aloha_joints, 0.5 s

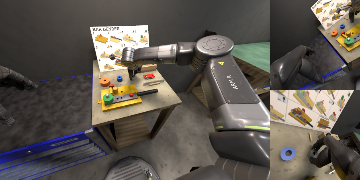R joints 114 26 -114 86 -112 77 -81, 623 -169 29, 0 0 -100, 82 -58 0, 26, tips 15 23 124, 24 64 126, 6 65 125, -9 40 61, -21 39 55. L joints 127 64 -75 134 93 -98 70, 362 219 222, 0 -1 -100, -100 0 0, 96, tips 15 13 123, 21 -106 124, 4 -106 125, -12 -107 121, -28 -103 103. Torso joints 208. Base. Head -17 40. Camera 138 -24 432, 64 -23 -73, -29 -96 4
[2.214, 1.112, -1.301, 2.333, 1.631, -1.713, 1.222, 1.00, 0.015, 0.013, 0.123, 0.021, -0.106, 0.124, 0.004, -0.106, 0.125, -0.012, -0.107, 0.121, -0.028, -0.103, 0.103, 1.982, 0.453, -1.993, 1.494, -1.952, 1.350, -1.412, 0.27, 0.015, 0.023, 0.124, 0.024, 0.064, 0.126, 0.006, 0.065, 0.125, -0.009, 0.040, 0.061, -0.021, 0.039, 0.055, 0.208, 0.000, 0.000, 0.000, -0.300, 0.700]

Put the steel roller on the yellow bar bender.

[2.214, 1.112, -1.300, 2.334, 1.632, -1.714, 1.222, 1.00, 0.015, 0.013, 0.123, 0.021, -0.106, 0.124, 0.004, -0.106, 0.125, -0.012, -0.106, 0.122, -0.028, -0.104, 0.102, 2.035, 0.458, -1.965, 1.518, -1.910, 1.400, -1.431, 0.11, 0.016, 0.032, 0.122, 0.023, 0.058, 0.125, 0.006, 0.062, 0.124, -0.010, 0.041, 0.057, -0.021, 0.040, 0.052, 0.208, 0.000, 0.000, 0.000, -0.300, 0.700]
